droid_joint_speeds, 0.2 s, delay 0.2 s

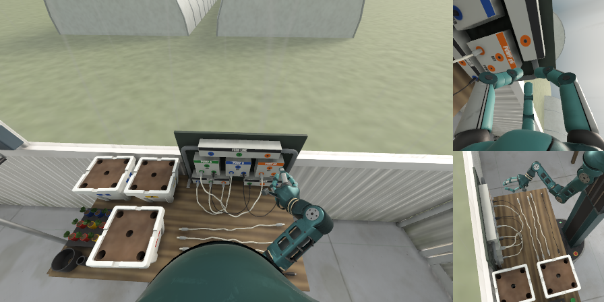R joints 61 10 111 56 -103 -3, 468 -283 1118, 97 -18 -18, 0 -71 70, 24, tips 0 -20 152, 18 10 153, -17 10 153. Torso joints 801. Base. Camera 108 -8 1695, 67 -7 -74, -10 -100 0

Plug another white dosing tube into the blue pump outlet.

[-0.17, -0.28, 0.09, -0.07, -0.22, -0.30, 0.84, 0.000, 0.000, 0.000, 0.000, 0.000, 0.000, 0.000, 0.000, 0.000, 0.000, 0.000, 0.000, 0.00]
